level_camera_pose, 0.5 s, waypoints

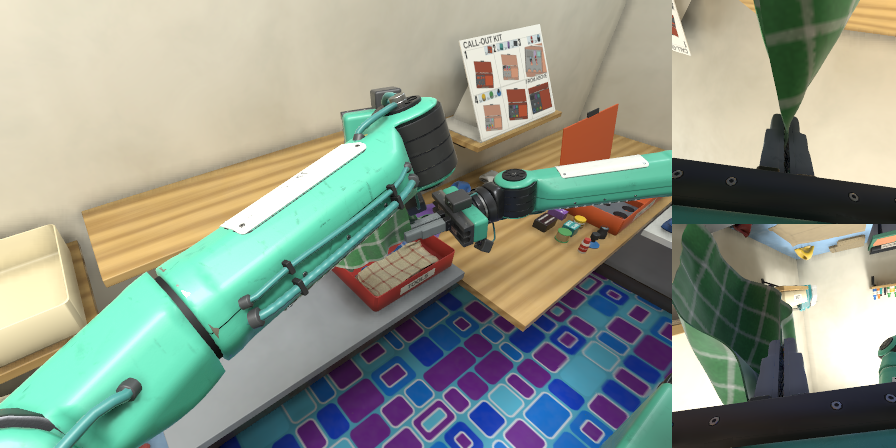R 129 420 514, -93 22 -28, 29 2 -96, 2. L 55 211 535, -9 24 97, -99 10 -12, 2. Base. Camera 1605, 0 61 79, 100 1 0
R532605379407522472529502404002 L514553384491524597401510488002 B500500500

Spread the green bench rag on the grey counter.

R529606381403523492509502400005 L506556382477531592405515472000
